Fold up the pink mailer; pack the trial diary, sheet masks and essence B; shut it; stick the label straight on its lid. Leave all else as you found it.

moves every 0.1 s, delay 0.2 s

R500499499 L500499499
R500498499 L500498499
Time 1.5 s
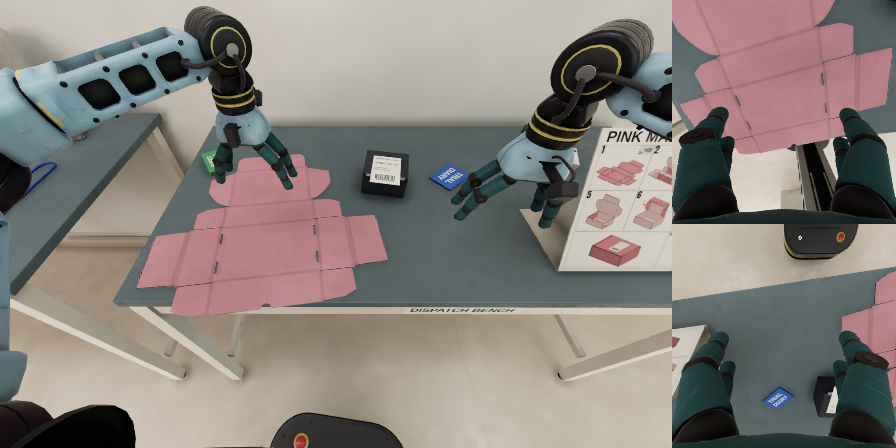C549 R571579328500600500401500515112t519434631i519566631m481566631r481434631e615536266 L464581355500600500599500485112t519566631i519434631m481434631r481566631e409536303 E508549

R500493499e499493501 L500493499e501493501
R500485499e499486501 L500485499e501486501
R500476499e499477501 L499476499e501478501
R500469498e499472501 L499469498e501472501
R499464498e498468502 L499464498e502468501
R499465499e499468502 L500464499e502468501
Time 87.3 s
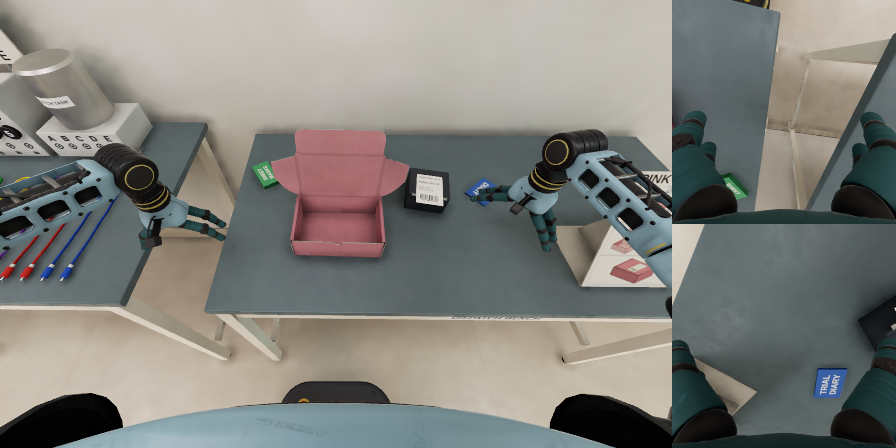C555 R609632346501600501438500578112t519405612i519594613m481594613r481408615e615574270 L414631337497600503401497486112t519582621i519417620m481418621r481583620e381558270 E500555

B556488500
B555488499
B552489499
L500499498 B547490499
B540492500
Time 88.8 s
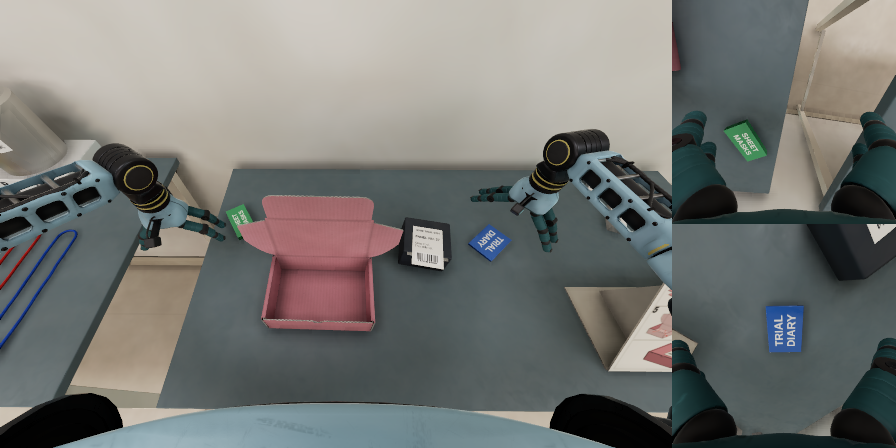C555 R610632346501600501438500578112t519405612i519594613m481594613r481408615e616574269 L415631337497600503401497486112t519582621i519417620m481418621r481583620e381558269 E500555

R511554508i500487508r500513508 L532501555504481500500t500488508i500512508m500512508
R511561509t500512507i500488507m500489506r500512507 L537502563504478500500t500489507i500514508m500513508r500487508
R507559506500499500500t500512508i500488508m500489507r500511507 L540505563505477500500t500490504i500512505m500511505r500487505
R504553502t500512508i500488508m500488508r500513508 L540511558505477500500t500488502i500512503m500512503r500487503
R501540499t500511507i500488507m500488507r500512507 L532528541505482500500t500488501i500510501m500512501r500488502
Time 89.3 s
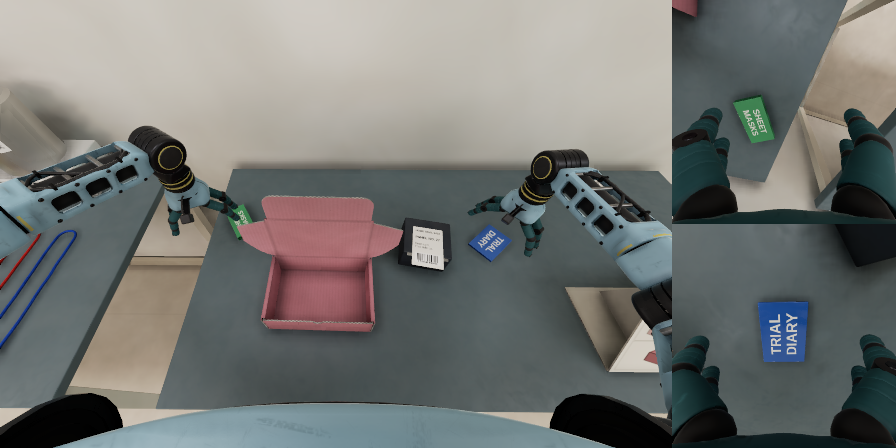C555 R613650349499600499438500578112t519422624i519579623m481580622r481422624e609580274 L425632355496600505407498464112t519567630i519432630m481432630r481569630e393563285 E500555

R500527498t500512504i500488505m500488506r500512504 L522543522504488500500t500488500i500513500m500512500r500487500e536519523
R500515498t500512502i500488503m500488503r500511502 L511541508t500490500i500512500m500511500r500488500
Ri500490502m500490502 L505527501t500496500i500505500m500504500r500491500
Rt500505500i500493501m500493501r500506500 L501512499t500496500i500505500m500504500
Rt500504501i500493501m500493501r500506501 Lt500499500i500502500m500501500
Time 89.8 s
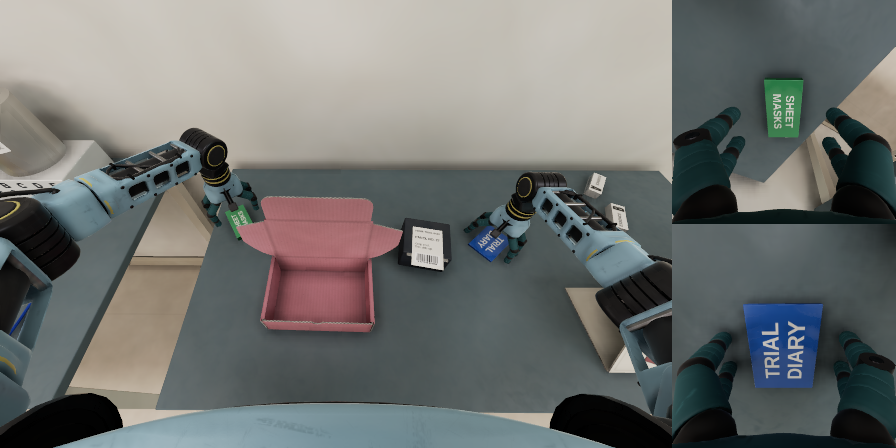C555 R613661349500600500437500578107t519440631i519563630m481564630r481438630e605583276 L434644366495600508414500449085t519550631i519449631m481448631r481551631e405569294 E500555

Rt500504501i500494502m500493502r500506502 Lt500495501i500508501m500507501r500494501
Rt500509502i500488503m500488503r500512503 Lt500499500i500502500m500501500r500498500
Rt500512502i500483503m500483503r500517503 L499502500m500502500r500500499
L496513506t500498500i500504500m500503500r500496500
Rt500508500i500486501m500487501r500514501 L493526511t500501500i500499500m500500499r500501500
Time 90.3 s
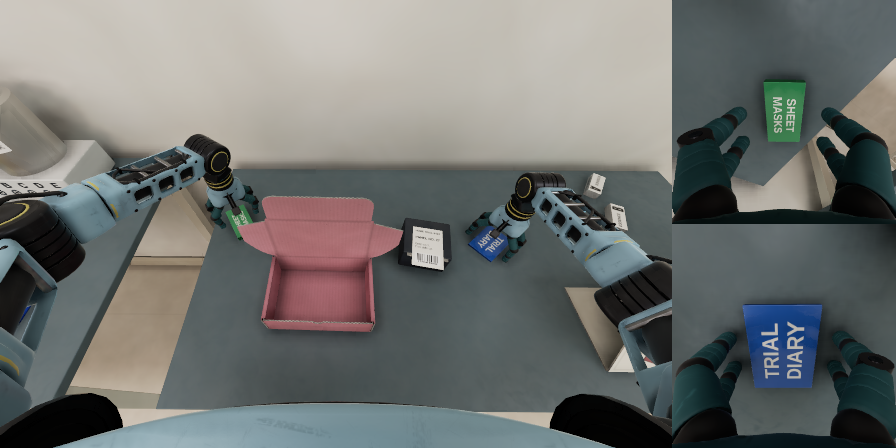C555 R613661350500600500437500578089t519448632i519553632m481553632r481448632e605583277 L434646366495599509414500449079t519548631i519453631m481452632r481547631e406569294 E500555

R501502499t500506500i500488500m500489500r500512500 L493535511
R501498499t500506500i500489500m500490500r500511500 L495536508500500501500
R501492498t500507499i500488499m500489499r500512499 L498530504
R501484498t500507499i500489499m500489499r500511499 L499522501
R500471498t500507499i500490499r500511499 L500513499
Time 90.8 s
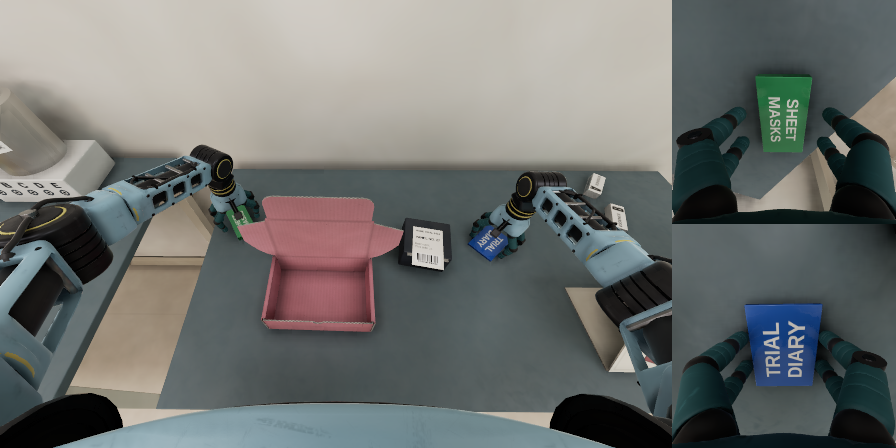C555 R613660349500600500437500578070t519456632i519543632m481543633r481457632e605583276 L432657369495600508414500449080t519548632i519452632m481452631r481547631e413574296 E500555

R499463498
R499468498
Rm500490499
R499491499
Lt500500499
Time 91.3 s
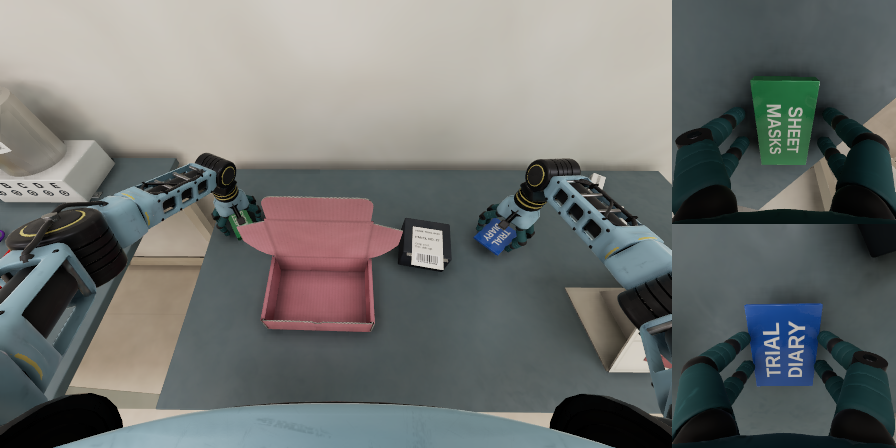C555 R613650349500600500437500578069t519458631i519543632m481543632r481458632e609580274 L432660369495599509414500449081t519548632i519451631m481452631r481547631e415576296 E500555

hold
Li500500499
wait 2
R496477496 Lt500487500i500512500m500513500r500489499
R491458492500498500500 L499499499i500514500
R477451481500495500500 L499497499t500487500m500512500r500489499
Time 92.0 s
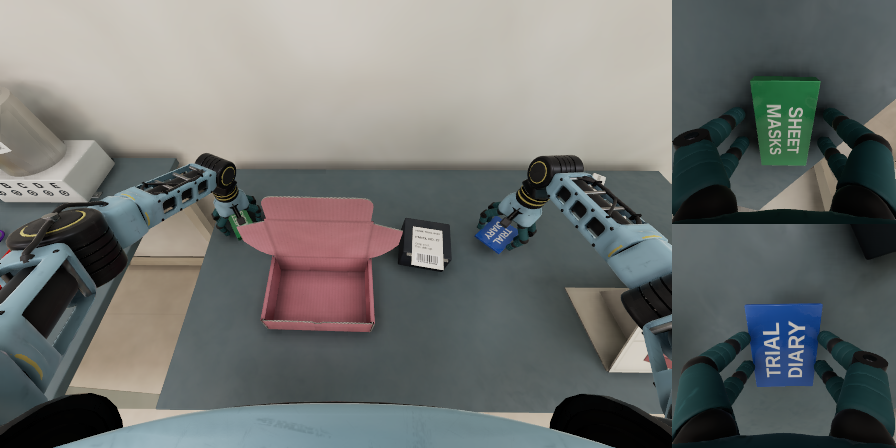C555 R613649349500600500437500578069t519458631i519543632m481543631r481458632e609579273 L432660369494599509414500449078t519546631i519453630m481453631r481546631e415576296 E500555

R462459469500491500500 L499494498t500495500i500512500m500511500r500489500
R449472459500488500500e521488474 L499488499t500495500i500505500m500505500r500495500
R442481454499487500500 L499481499t500499500i500501500m500501500r500499500
R439487451499486501500 L500470499t500495500i500505500m500505500r500494500
R438490450499486501500 L500463499t500492499i500512499m500511498r500488499
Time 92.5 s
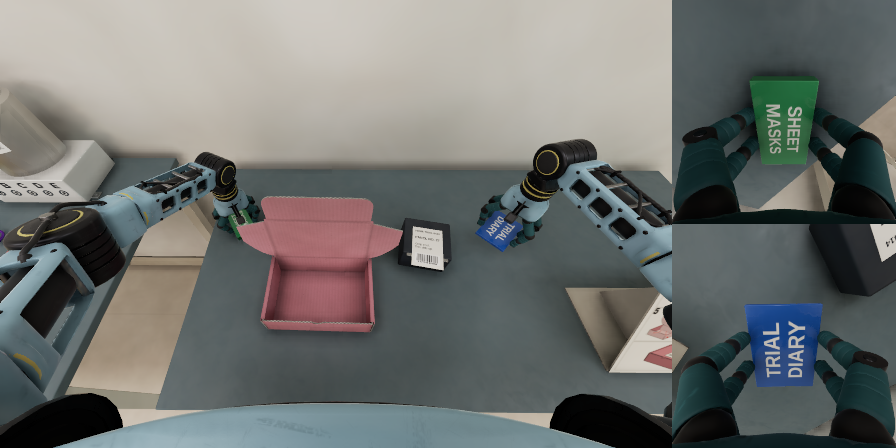C555 R602635341501600501431500572069t519458631i519543632m481543631r481458632e618574264 L432658369494599509414500449055t519535631i519464631m481465631r481536631e413575296 E500555

R438491450499486501500 L500469499t500490499i500515498m500515498r500485498
R438491450499485501500 Lt500491499
R438491450499485501500 Lr500487498
R439491451499485501500 L499497498
R438491451499486501500
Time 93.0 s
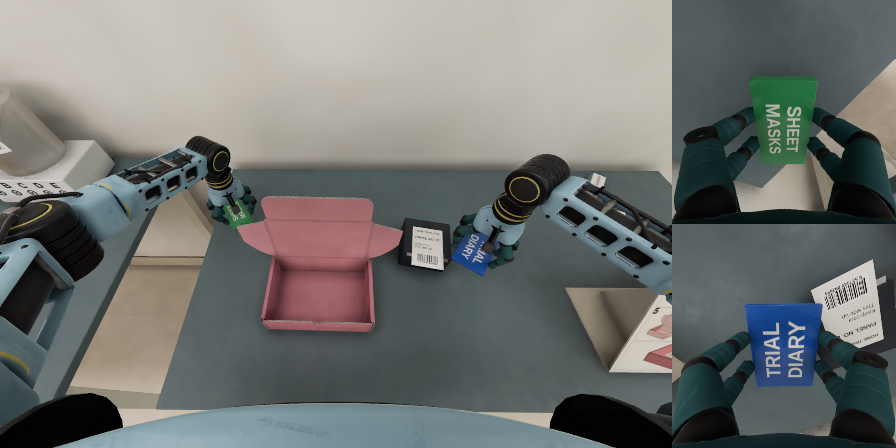C555 R578631323501600501418500558069t519458631i519543632m481543631r481458632e620573259 L432648369494599509414500449053t519534631i519465631m481465631r481534631e410571295 E500555

R438491451499486501500
R437492452499486501500
R437492454499485501500 L500499499
R433495462499485501500
R430498473500484500500e456530540
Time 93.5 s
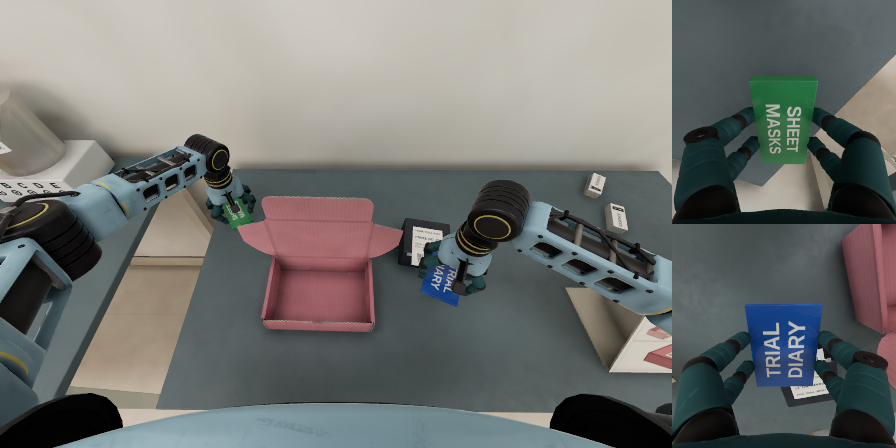C555 R555628306500600500409500542069t519458631i519543632m481543631r481458632e616579262 L432648369494599509414500449053t519534631i519465631m481465631r481534631e409571295 E500555

R427503489500484500500e448523549
R427508504500484500500e444510554
R429512516500485500500e440505550
R431515524500485501500
R436521526500486501500
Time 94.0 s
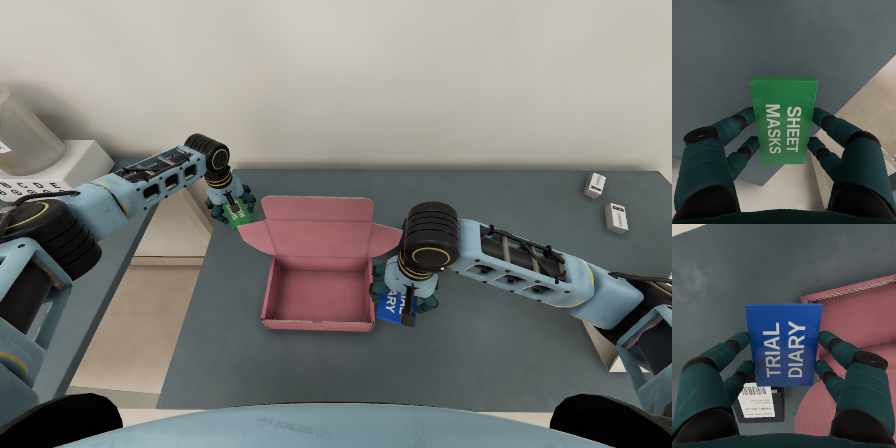C555 R525629300501600500402501520069t519458631i519543632m481543631r481458632e597588280 L432648369494599509414500449053t519534631i519465631m481465631r481534631e410571295 E500555

R443529524500488501500
R458540518501491501500
R475550511
R489557505
R497559502
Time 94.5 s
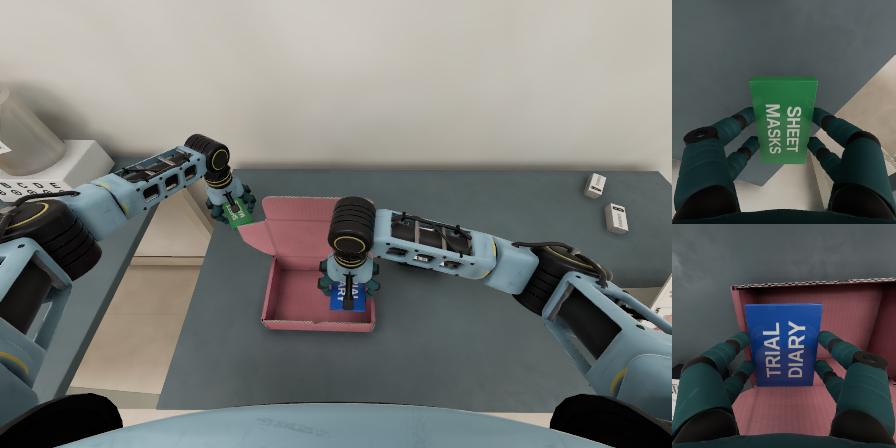C555 R506639309501600499400501506069t519458631i519543632m481543631r481458632e578591288 L432648369494599509414500449053t519534631i519465631m481465631r481534631e410571295 E500555

R500551500e495517486
R502540499
R502525499
hold
hold
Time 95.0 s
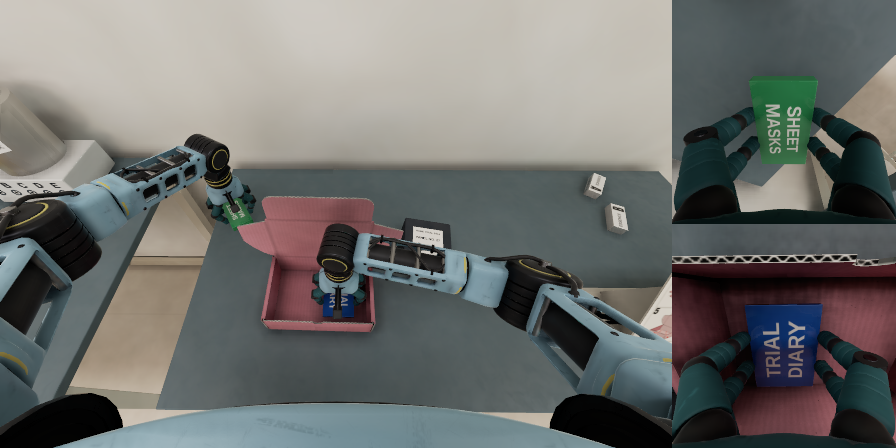C555 R504658310500600500400500505069t519458631i519543632m481543631r481458632e576596284 L432648369494599509414500449053t519534631i519465631m481465631r481534631e410571295 E500555

R501502499
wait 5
L502498499
hold
hold
L501499499
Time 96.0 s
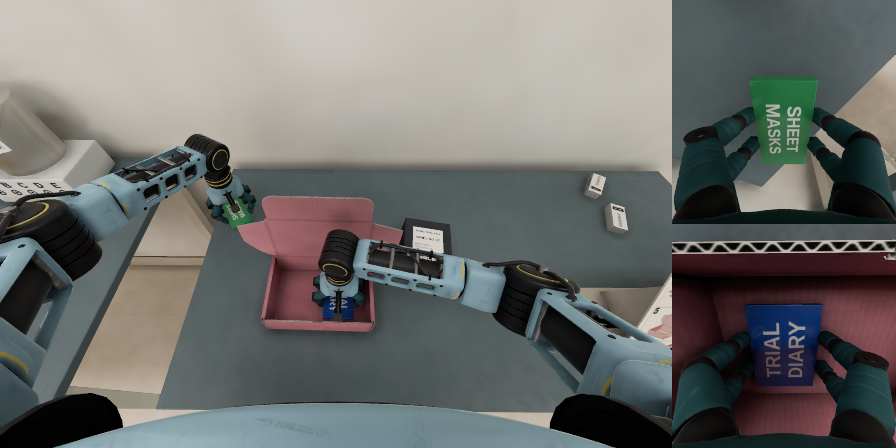C555 R504660310500600500400500505069t519458631i519543632m481543631r481458632e576597284 L432648369494599509414500449053t519534631i519465631m481465631r481534631e410571295 E500555

hold
hold
R501499499
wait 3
Rt500503500i500494500m500494500r500506500 L498479498500501500500
R501496499t500501500i500499500m500499500r500501500 L494461496500503500500
R501478499t500498500i500502500m500502500r500498500 L480455490500509500500
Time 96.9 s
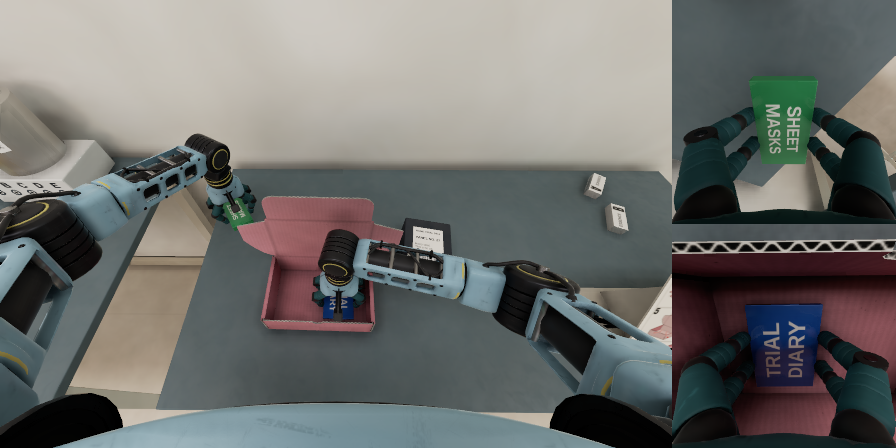C555 R504660310500600500400500505069t519457631i519543632m481543631r481458632e576596284 L432647369494599509414500449053t519534631i519465631m481465631r481534631e409570295 E500555

R501456499t500496500i500504500m500504500r500496500 L464464482500516500500
R503437499t500492500i500507500m500507500r500493500 L450478475500521500500
R508431499i500506500 L442488472500525500500
R526440499500501499500 L439494471500526500500
R545455499501502499500 L438496471499527500500
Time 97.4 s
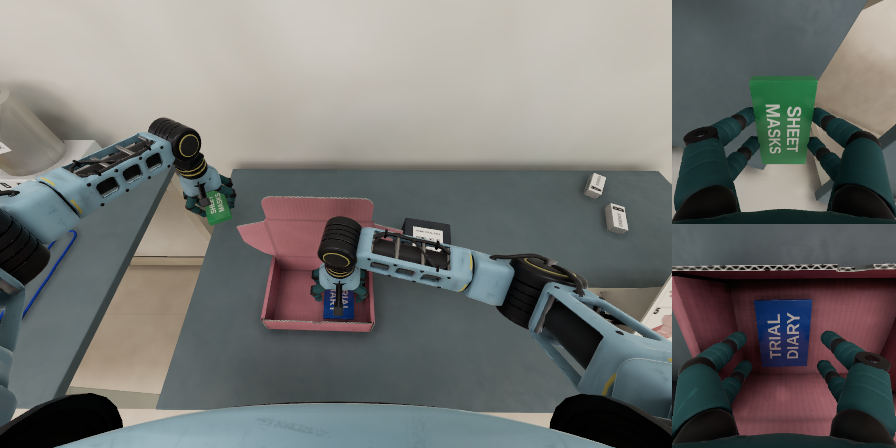C555 R505644310500600500400500505083t519450631i519549632m481549631r481452632e578593286 L419635364497599510406500467053t519534631i519465631m481465631r481534631e396565287 E500555

R564473499501504499500 L438497471499526500500
R574485498501504499500 L439496471500526500500
R578493498501504499500 L439496471500526500500e479488470
R579497498501504498500 L438497470500527500500
R579498498501505498500 L438497471500527501500
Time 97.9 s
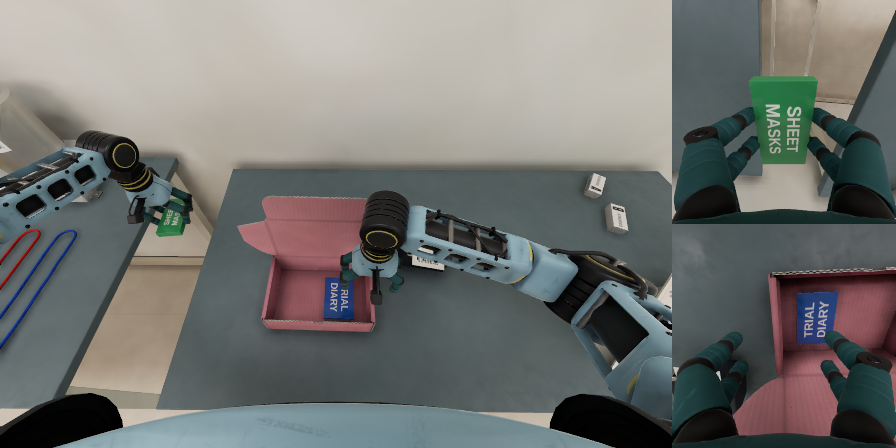C555 R529632309500600502400500509085t519449631i519551632m481551631r481450632e597587281 L392634352501599510400501505053t519534631i519465631m481465631r481534631e384561273 E500555

R580498499502505498500 L441498472500525501500
R580498500502505499500 L457498479500519501500
R580498502502504499500
R579498505501504499500
R579498509501504498500 L498498498
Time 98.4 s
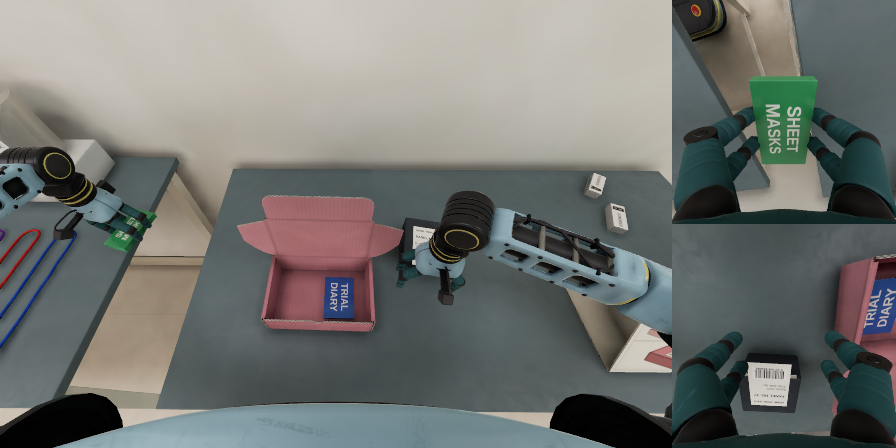C555 R556632310501600504401500515085t519449631i519551632m481551631r481450632e619574264 L375633345504599510405500530053t519534631i519465631m481465631r481534631e380558266 E500555

R578498513502505498500
R577498515502505498500
R577497516502505499500 L500499499
R577497517502504499500
R577497517502504499500
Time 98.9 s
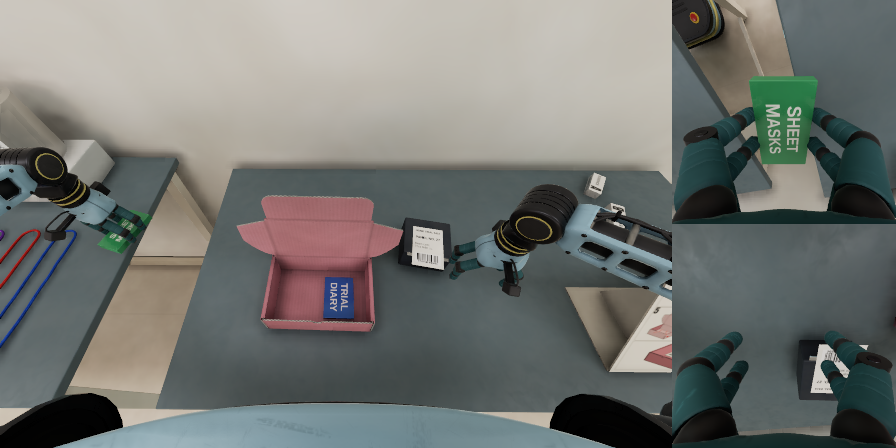C555 R585631314503600506402502521085t519449631i519551632m481551631r481450632e627559250 L374633345503599510405500532053t519534631i519465631m481465631r481534631e379558265 E500555

R577497517503504498500
R576497517503505498500
R573497516503505498500
R554498512
hold
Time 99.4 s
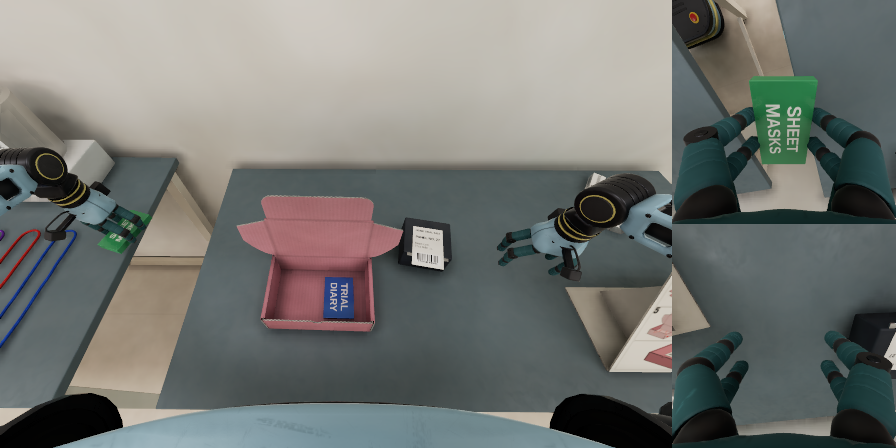C555 R614631321504600508403502526086t519449631i519551632m481551631r481450632e628553245 L374633345503599510405500532053t519534631i519465631m481465631r481534631e379558266 E500555

R513499502
hold
hold
hold
hold
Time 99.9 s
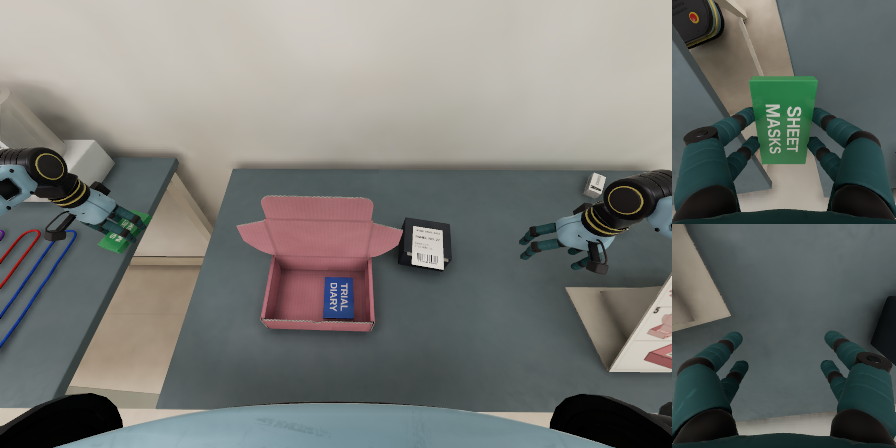C555 R623630322505599509404503528086t519449631i519551632m481551631r481450632e628553244 L374633345503599510405500532053t519534631i519465631m481465631r481534631e379558266 E500555

B500495502
B499486506
B499475511
B498465516
B498455520
B498447523
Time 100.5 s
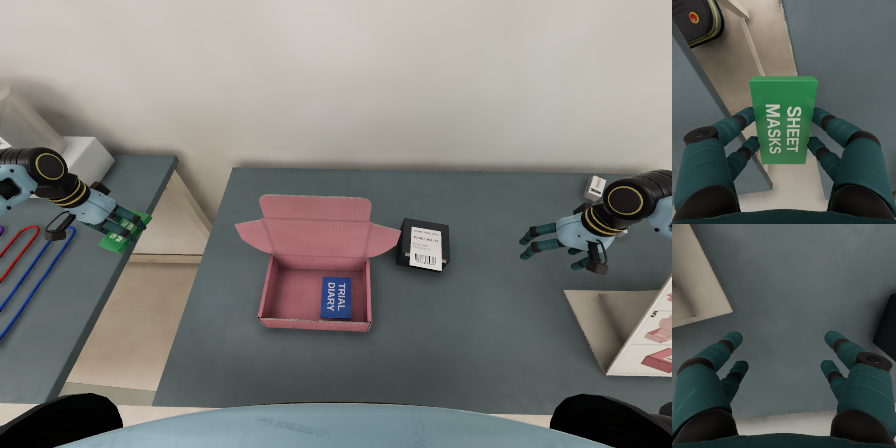C555 R623630322506599509404503528086t519449631i519551632m481551631r481450632e632553245 L375634345503599509405500532053t519534631i519465631m481465631r481534631e383558264 E500555

B498441526
B498437528
B498433530
R500500499 B498431530
B498431530
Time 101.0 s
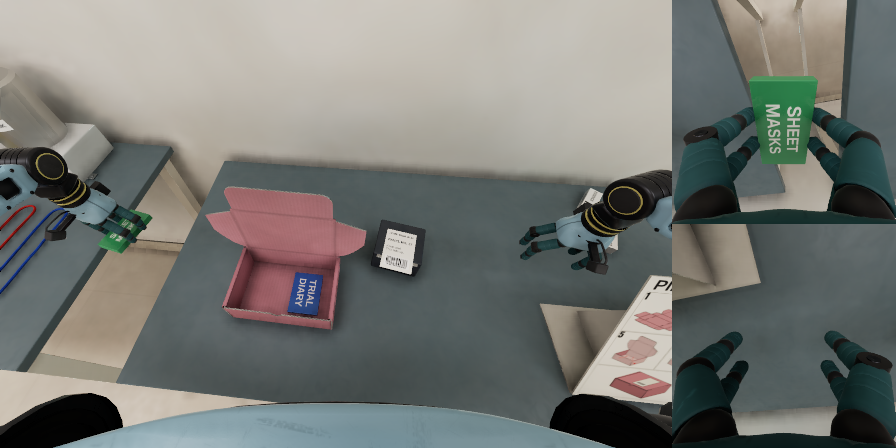C555 R623630322506599509404503528086t519449631i519551632m481551631r481450632e629553245 L374633345503599510405500532053t519534631i519465631m481465631r481534631e380558266 E500555

B498434529
B498437528
B498442526
B498449523
B498457519
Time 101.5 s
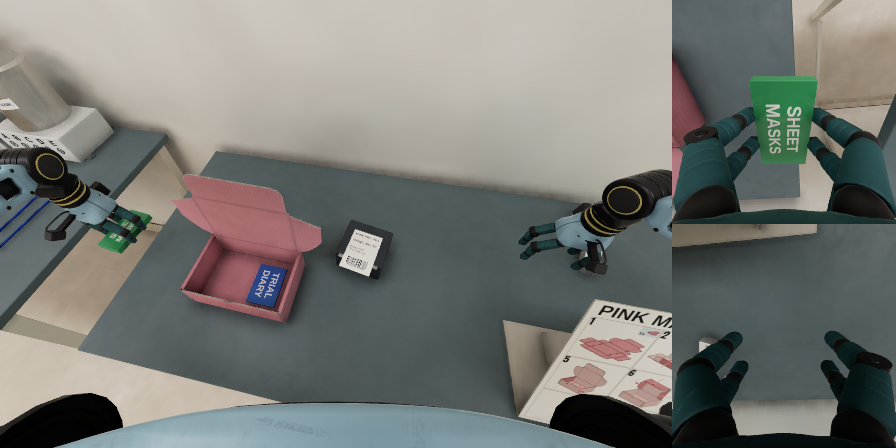C555 R622630323505599509404503528086t519449631i519551632m481551631r481450632e628553245 L373633345503600510405500532053t519534631i519465631m481465631r481534631e379558266 E500555

B498466515
B499475511
B499486506
hold
hold
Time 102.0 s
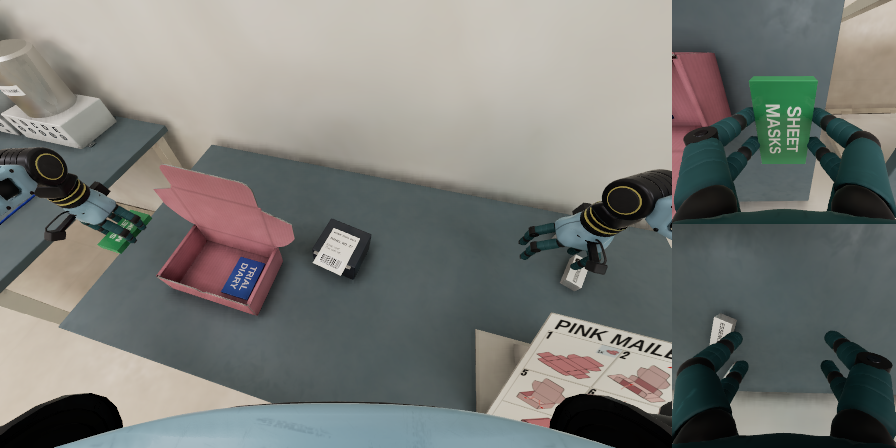C555 R622631323505599509404502528086t519449631i519551632m481551631r481450632e627553245 L373633345503600510405500532053t519534631i519465631m481465631r481534631e378558266 E500555

hold
hold
hold
hold
R521503498501508500500t500510500i500491500m500490500r500508500 L511489481
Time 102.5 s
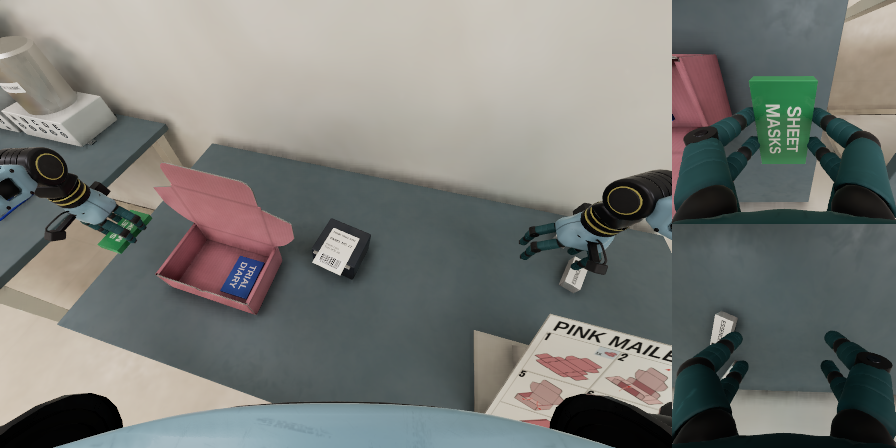C555 R622630322506599509404503528086t519449631i519551632m481551631r481450632e629553244 L374633345503599509405500532053t519534631i519465631m481465631r481534631e380558266 E500555

R539505497503516500500t500511500i500490500m500489500r500510500 L521480465
R556507496504523500500t500511500i500490500m500489500 L534475453
R564508494504525499500t500504499i500492499m500496499r500508499 L547477453
R567511495504526499500t500504500i500496500m500496500r500503500 L558487465
R564516496504525499500i500497500m500497500r500504500 L566499480
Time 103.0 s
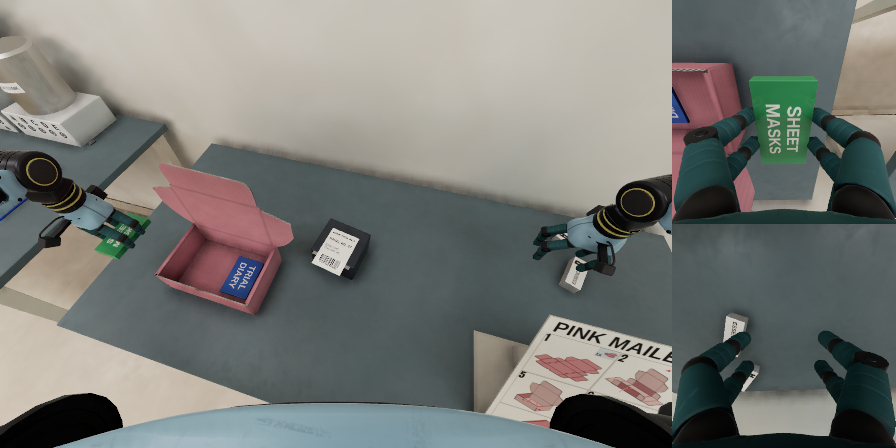C555 R634632322507599510410502543065t519460631i519541632m481541631r481458632e629552243 L380628336502599510405499532053t519534631i519465631m481465631r481534631e375553254 E500555

R552529498504521499500t500504500i500496500m500495500r500504500 L570510495
R538538498503516499500t500501500i500500499m500499500r500500499 L571517504
R522533498i500499500m500499500r500501500 L567525508
R511521498 L560532508
L544542506
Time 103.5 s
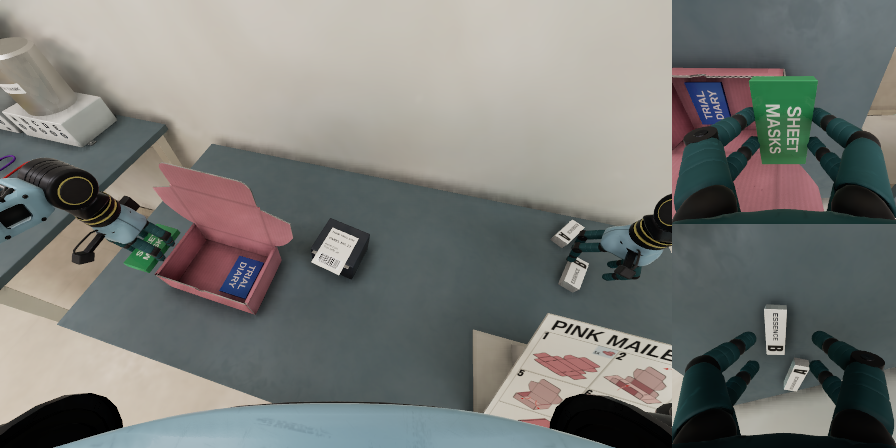C555 R655642321510599512426499567058t519463631i519537631m481537631r481463631e627557247 L407630330502600509405499532053t519534631i519465631m481465631r481534631e376556257 E500555

L527550503e512520524
L513556501
L505557499
L501549498
L500538498
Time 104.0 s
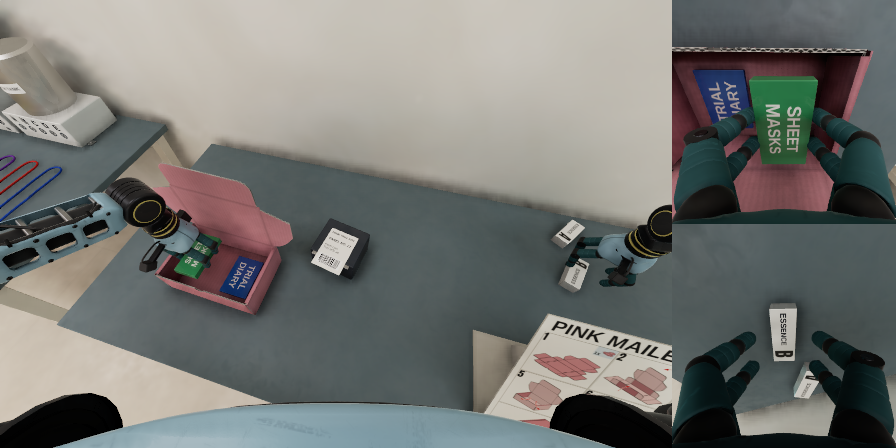C555 R656645320511599513427500568057t519463631i519537631m481537631r481463632e627559247 L419647332503600509405500532053t519534631i519465631m481465631r481534631e381564267 E500555

L499523498
hold
L499504499
hold
hold
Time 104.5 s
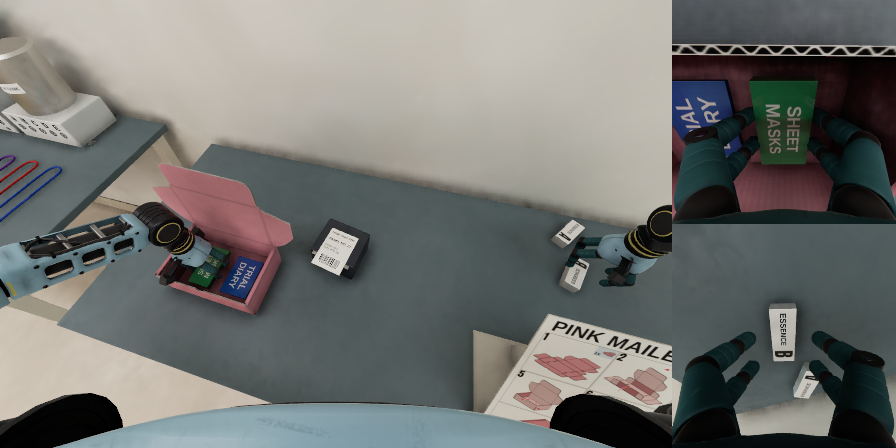C555 R656645320511599513427500568057t519463631i519537631m481537631r481463632e627559247 L419659332503600509405500532053t519534631i519465631m481465631r481534631e383568268 E500555

hold
hold
hold
L498500500
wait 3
R504513503 Lt500494499i500511499m500510499r500490498
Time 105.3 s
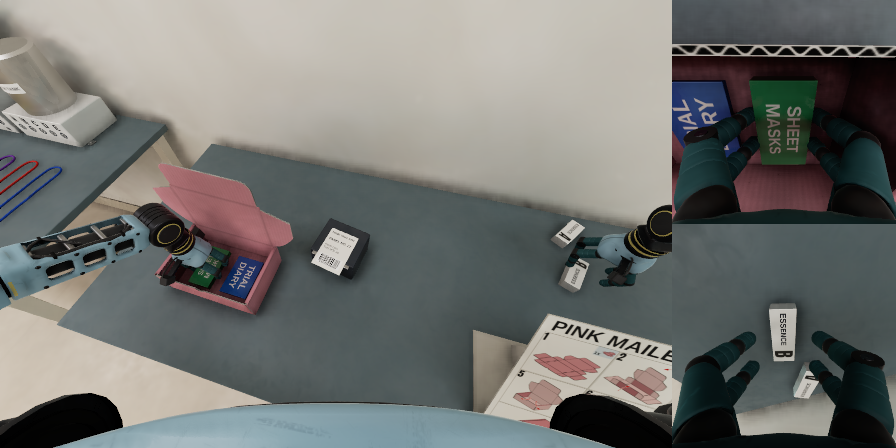C555 R656645320511599513427500568057t519463631i519537631m481537631r481463632e627559247 L418659332503599510405500532053t519534631i519465631m481465631r481534631e383568269 E500555

R509526507500499500500 L499496499t500498500i500504500m500503500r500497500
R509536508 L499478499t500501500i500499500m500499500r500501500
R507537506 L499457499t500503500i500497500m500497500r500503500
R503531502 L499439498500501500500t500505500i500495500m500495500r500505500
R501523500 L495433496500502500500t500509500i500492500m500492500r500509500
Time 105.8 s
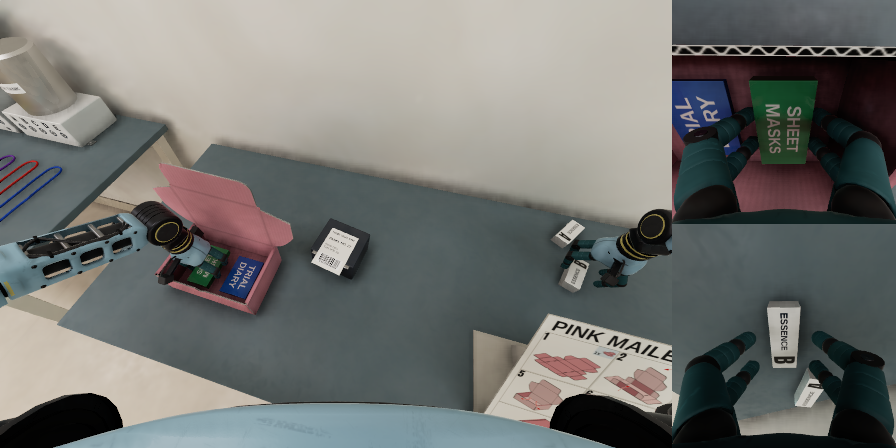C555 R659655323511599513426499567057t519463631i519537631m481537631r481463632e625566252 L418652332503599510405500532057t519536631i519463631m481463631r481536631e382566267 E500555

L481437491499507500500t500507500i500494500m500494500r500507500
R499506499 L466448487498513501500t500504500i500497500r500504500
L450464489497520502500m500499500
L440477495497525502500
L434488508497527502500
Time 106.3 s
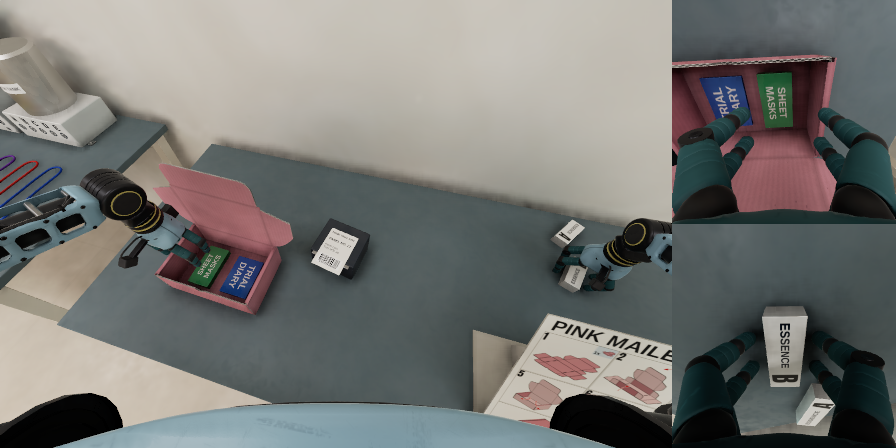C555 R659660323511599513426499568057t519463631i519537631m481537631r481463632e623570255 L408632330503600508411499545070t519543631i519457631m481457631r481543631e377557259 E500555

L433494519497527503500
L434498528497527503500
L436500533497527503500e511509532
Ri500501500 L437501535497527503500e515509539
Ri500501499 L440501534497525504500
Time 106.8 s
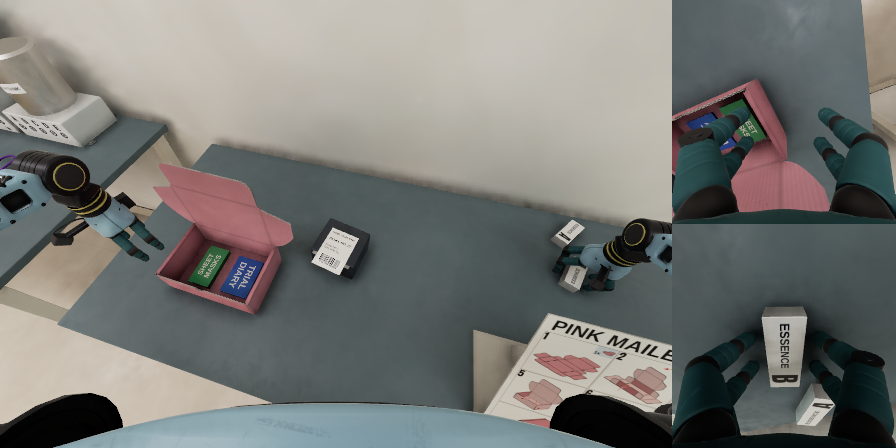C555 R659660323511599513426500568057t519463631i519537631m481537631r481463632e623570255 L383630338503600502432500573070t519543631i519457631m481457631r481543631e377557261 E500555

L456501525498518503500
hold
L490499505500505502500
Ri500500501 L497499500
hold
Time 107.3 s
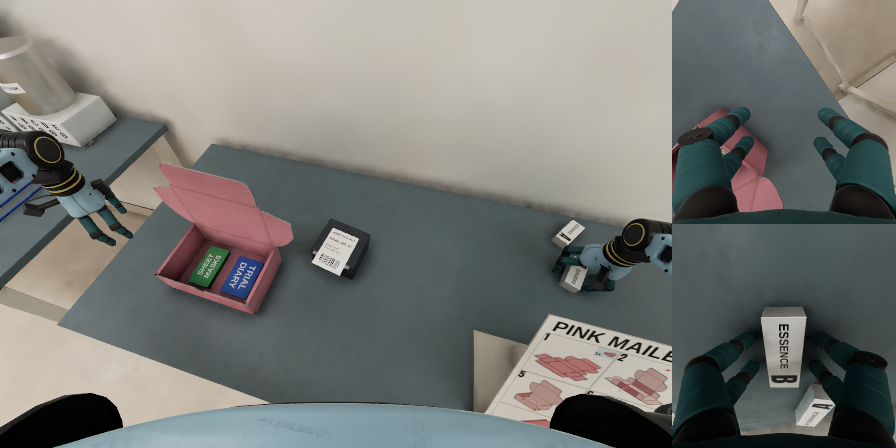C555 R659660323511599512426500567058t518463631i519537630m481537631r481463632e623570254 L370630346501600500447501585070t519543631i519457631m481457631r481543631e383559272 E500555

hold
Rt500506500i500494500m500494500r500506500
Rt500512500i500488500m500488500r500512500
Rt500512500m500488500r500512500
Rt500512500i500488500m500488500r500513500
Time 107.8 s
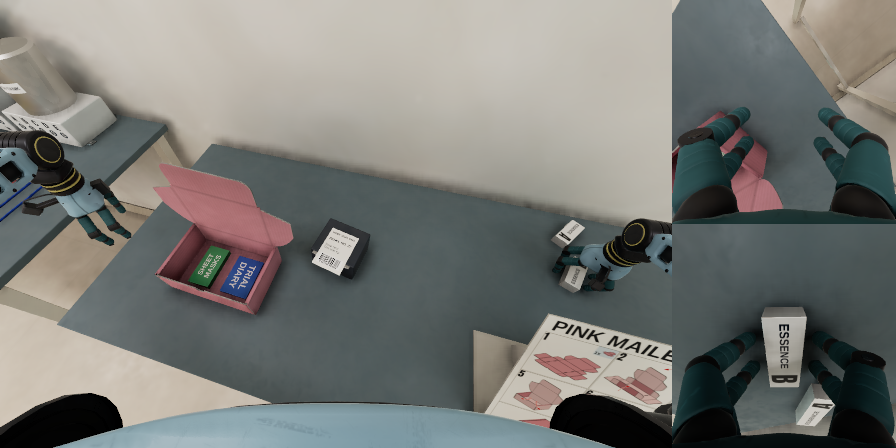C555 R659660323511599513426500567051t518467631i519534631m481533631r481467632e623570255 L370630346500600500448500586070t519543631i519457631m481457631r481543631e383559272 E500555

Rt500505500i500489500m500494500r500506500
Rt500505500i500495500m500498500
Rt500501500i500499500m500497499r500504499
Rt500505499i500494498m500491498r500510497
Rt500508498i500489497m500486496r500515496
Rt500509497i500486496m500484495r500516495
hold
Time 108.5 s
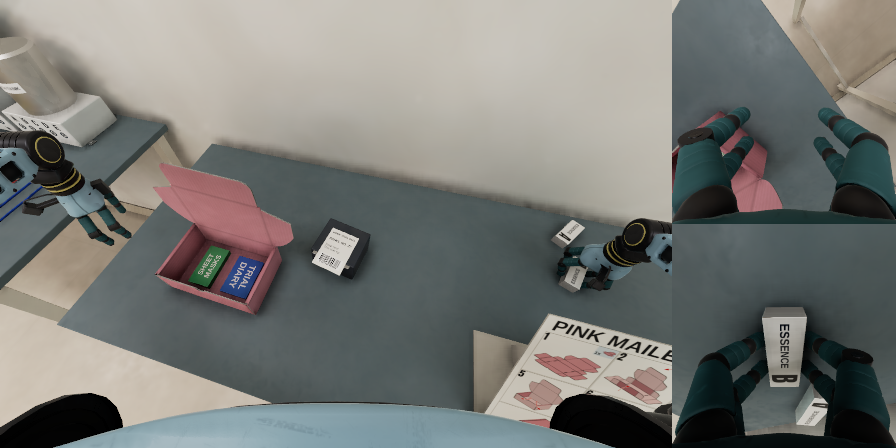C555 R659660323511599513426500567031t518477631i519524631m481524631r481477632e623570255 L370630346500600500448500586070t519543631i519457631m481457631r481543631e383559272 E500555

R500498499
R500495499
R500489499
R501481499
R500470499
R500463499
R499469499
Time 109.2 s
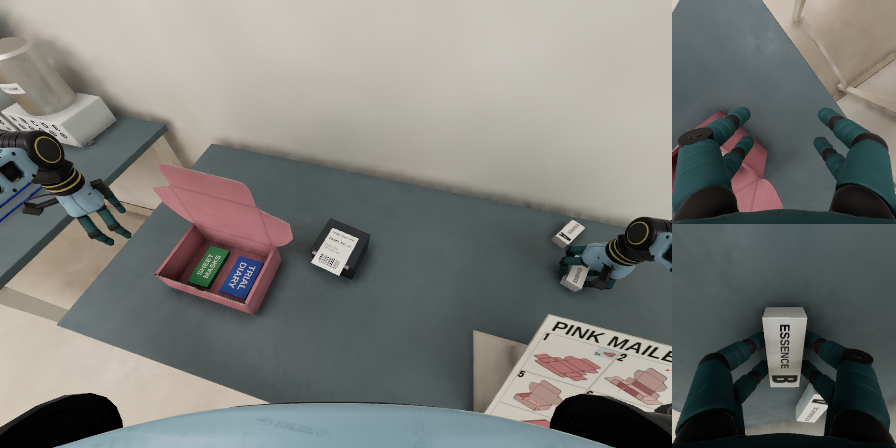C555 R659656323511599513426500568031t518477630i519524631m481524631r481477632e624567253 L370630346500600500448500586070t519543631i519457631m481457631r481543631e382559272 E500555

R500480499
hold
hold
hold
hold
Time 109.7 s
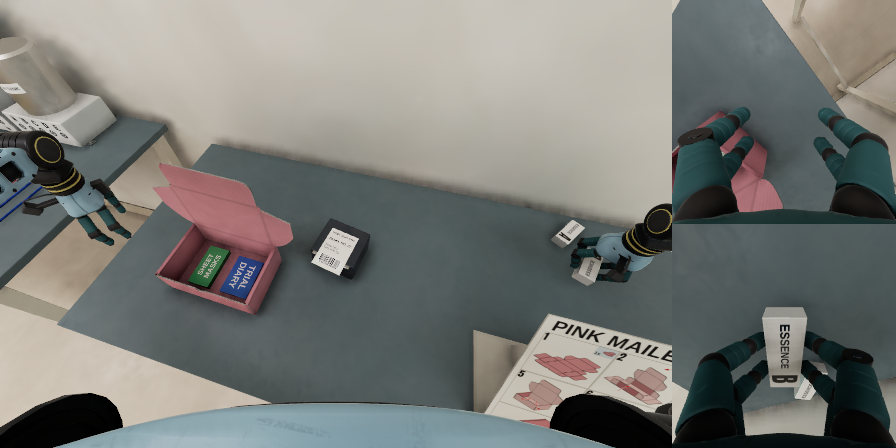C555 R659647323511599513426500567031t518477630i519524631m481524631r481477632e626563251 L370630346500600500448500585070t519543631i519457631m481457631r481543631e382559272 E500555

R497479499500499500500 L518501490500495500500
R491460501500498500500 L537502480500491500500
R476453505501495500500 L553502472500487500500
R459459510501491500500 L560502468500486500500
R444471514501488500500 L563502469500485499500
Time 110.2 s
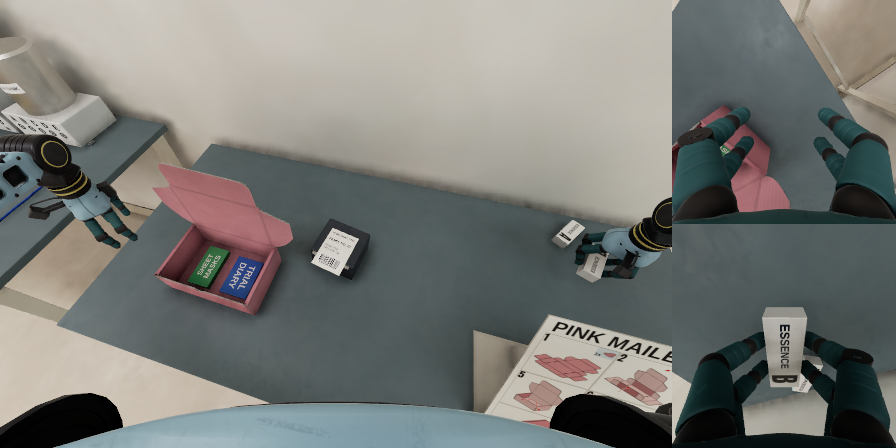C555 R657639323511599513425500566031t518477630i519524631m481524631r481477632e627558248 L378631342499600500442500582070t519543631i519457631m481457631r481543631e380558267 E500555

R436480517500486500500 L565502473500484499500
R432485519500485500500 L566500479500484499500
R432486519501485500500 L568498484499484499500
R432487518501485500500 L569496490499485499500
R432487517501485500500 L567495494499486499500e509506521
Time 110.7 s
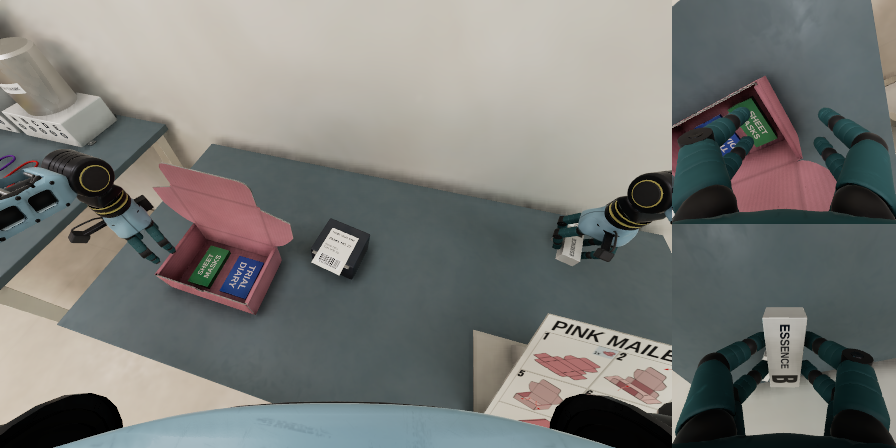C555 R634631331509598515415500552031t518477630i519524631m481524631r481477632e627557248 L402631333499600500427499568070t519543631i519457631m481457631r481543631e378557262 E500555

R431487518501485500500 L550496497500489499500
R432487519501485500500e491516525
R432487519501485500500
R431487518501485500500
R431486518501485501500
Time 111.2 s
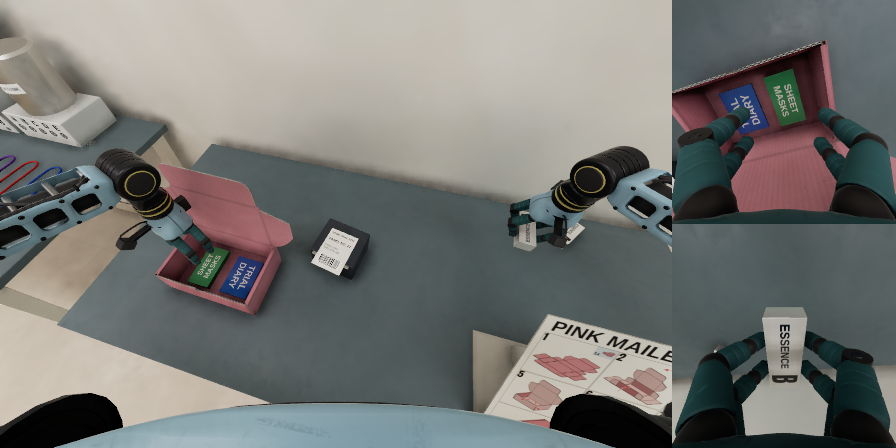C555 R608626338507598518406500534031t518477630i519524631m481524631r481477632e625562255 L420630331499600500418500558070t519543631i519457631m481457631r481543631e380559267 E500555

R431487518501485501500
R432487518501486500500
R432487518501486500500
R432487518501485500500
R435487517501486500500
